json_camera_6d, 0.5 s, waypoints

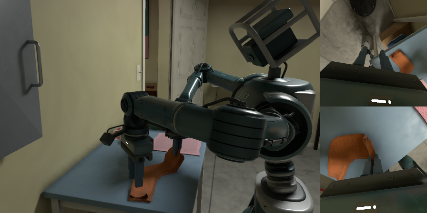R 70 199 1185, -10 97 21, 81 -5 59, 6. L -66 194 737, -3 97 25, -44 -24 86, 36. Base. Camera 561, 2 -97 -25
{"right": {"position": [0.070, 0.199, 1.185], "rotation": [-0.585, -0.230, 0.778, 0.805, -0.049, 0.591], "gripper": 0.006}, "left": {"position": [-0.066, 0.194, 0.737], "rotation": [-0.895, 0.086, -0.437, -0.445, -0.236, 0.864], "gripper": 0.036}, "base": [0.000, 0.000, 0.000]}

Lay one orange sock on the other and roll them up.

{"right": {"position": [0.010, 0.160, 1.097], "rotation": [-0.841, -0.201, 0.503, 0.538, -0.206, 0.817], "gripper": 0.007}, "left": {"position": [-0.066, 0.195, 0.737], "rotation": [-0.895, 0.086, -0.437, -0.444, -0.236, 0.864], "gripper": 0.036}, "base": [0.000, 0.000, 0.000]}
